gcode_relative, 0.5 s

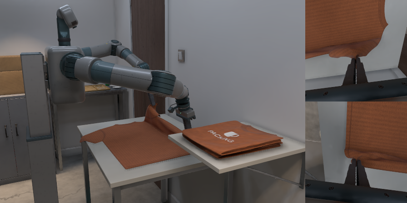R 639 -329 883, 22 0 -97, 0 100 0, 4. L 629 139 972, 27 0 -96, 0 100 0, 4. Base. Camera -120 -1531 1411, 40 89 -23, 91 -41 -1

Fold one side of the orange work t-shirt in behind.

T1 G91 G1 X-31.7 Y-1.0 Z-1.1 A-0.1 B-5.3 C0.0 S0.0
T2 G91 G1 X-65.7 Y-0.7 Z-6.3 A0.1 B-3.0 C0.0 S0.0
